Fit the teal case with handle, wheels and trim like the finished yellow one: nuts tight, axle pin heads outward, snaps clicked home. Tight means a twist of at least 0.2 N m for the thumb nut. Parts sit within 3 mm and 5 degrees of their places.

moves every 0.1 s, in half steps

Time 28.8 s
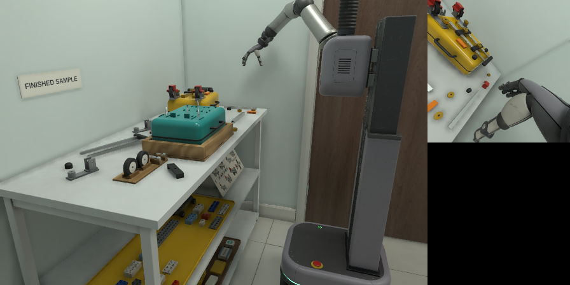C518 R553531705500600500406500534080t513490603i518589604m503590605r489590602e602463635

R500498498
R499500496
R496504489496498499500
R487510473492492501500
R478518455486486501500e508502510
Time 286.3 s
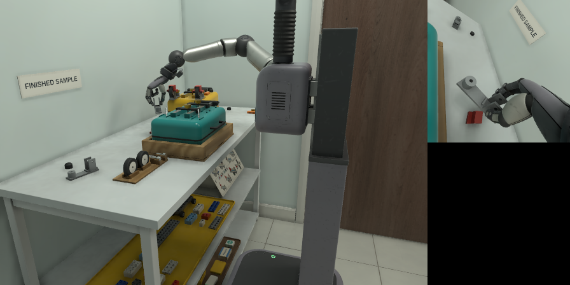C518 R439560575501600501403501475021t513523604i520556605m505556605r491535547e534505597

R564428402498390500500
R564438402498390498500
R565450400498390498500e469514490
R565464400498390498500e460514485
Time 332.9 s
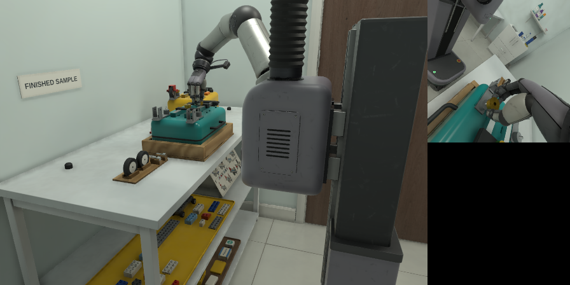C518 R487551528501600501461501408017t512524605i520555605m505553605r491536547e525487487

hold
R497502493500496502500
hold
hold
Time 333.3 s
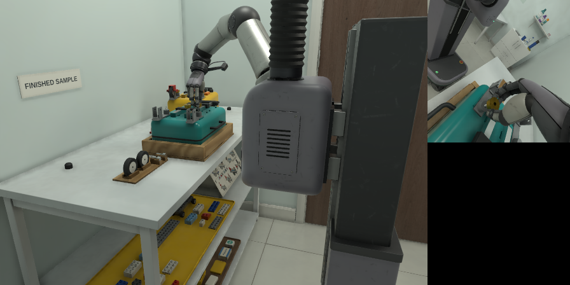C518 R486552526500600501467500406017t512524605i520555605m505553605r491536547e524487487

R500498498500500500500
hold
Rt503513496
hold
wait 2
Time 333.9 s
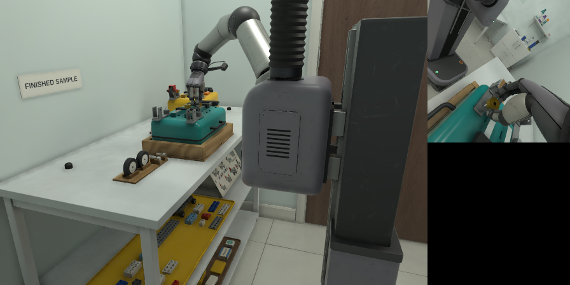C518 R486552526500600501467501406017t513524605i520555605m505553605r491536547e524487487

R501502496
R503504494
R503504494
hold
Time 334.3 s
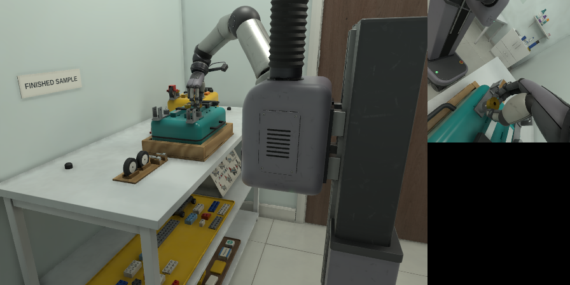C518 R486553526500600500467500406017t513524604i520555605m505553605r491536547e524487487

R501500496
R498500498
R498502498
R500504498
R500504498
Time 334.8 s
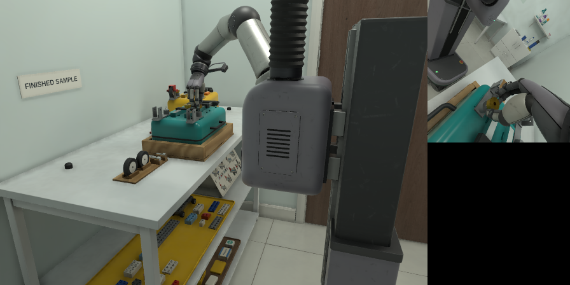C518 R486554526500600501467501406017t513524604i520555605m505553605r491536547e524487487

hold
R500502498
hold
hold
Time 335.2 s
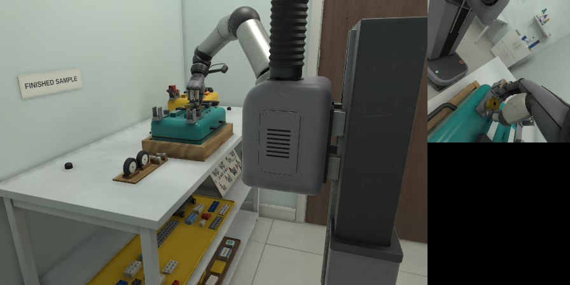C518 R486554526500600501467501406017t513524604i520555605m505553605r491536547e524487487

hold
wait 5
R500502498t501517495i499490497m499494498
R501504496500502500500i499489497
R501506496
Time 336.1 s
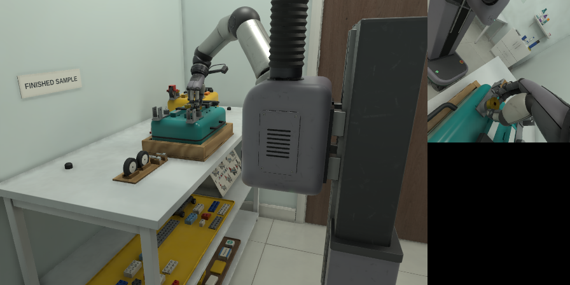C518 R486555526500600501467501406017t512525604i521555605m505553605r491536547e524487488

R500504498500508500500t503517495
R500502498500538500500
R500500498500576500500
R500500498500604500500
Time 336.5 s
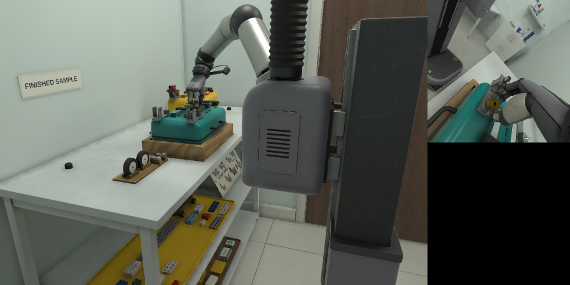C518 R486556526500600500450501413016t511525604i521554605m504553605r491536547e526485486

R502498498500616500500
R500500498500620500500e503448429
R500500498500620500500e465454410
R500500498500622500500t505518495e450460404
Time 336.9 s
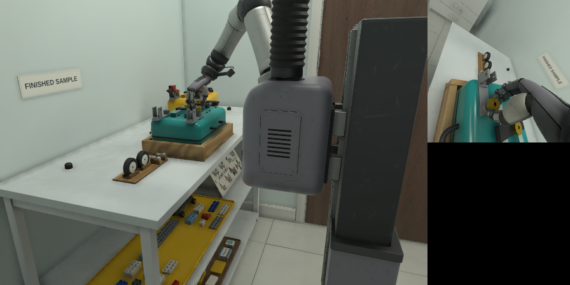C518 R486556526500600500407500463016t510524605i521554605m504553605r491536547e528477476

R500500498500622498500e449468401
R502500498500622500500e435482397
R502500498500620500500t505514496i498493497m500496498
R500500498502620500500t502504499i499497499m500499499e420508392
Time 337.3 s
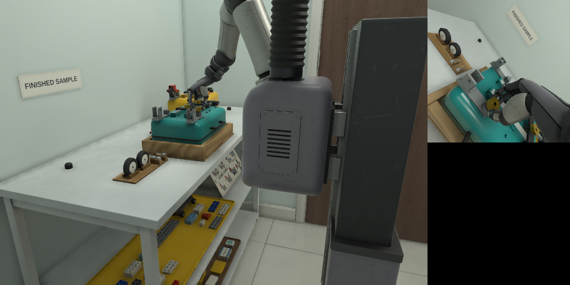C518 R487556526500600499403501524016t511524605i521554605m504553605r491536547e518473459

R501500496502614500500t500499500i500501500m500501500
R499496496502582500500t499498500i500502500m500502500
R497494495502538500500t500497500i500503500m500503500
R496494497500474500500t500496500i500504500m500504500
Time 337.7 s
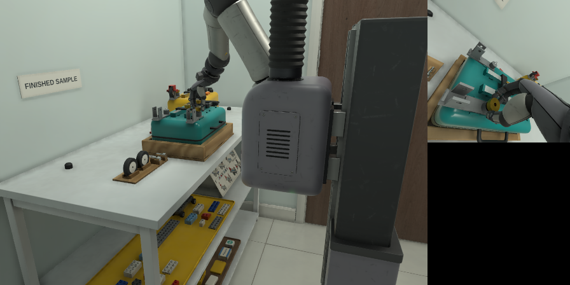C518 R487555526500600500433500574022t510521605i521556605m504555605r491536547e508475446

R498496498500420500500t502493499i500506500m500507500r500499504e553482568
R500498500500384500500t502495500r500498505
R500498500500370500500t502497500i499503500m501503500r500498506e564500609
R500498498500366502500t501500500i499501500m501501500r500499504
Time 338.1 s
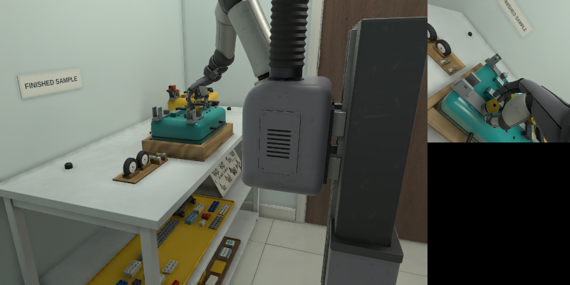C518 R486555526501600500404501530034t512515605i521562605m505562605r491534552e517473459

R500498498500364502500r500500503e534528604
R502498498500364502500
R502498498500366500500
R502500498500366500500e492554576
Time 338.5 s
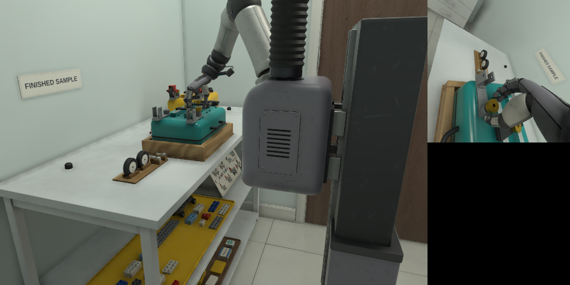C518 R486555525500600500412500453034t512516604i520562605m505562605r491534555e522478475

R502498498500366500500
R502498498500366500500
R502498498500366500500t501504500i500496500m500496500
R503500496498368500500t501505500e486550542
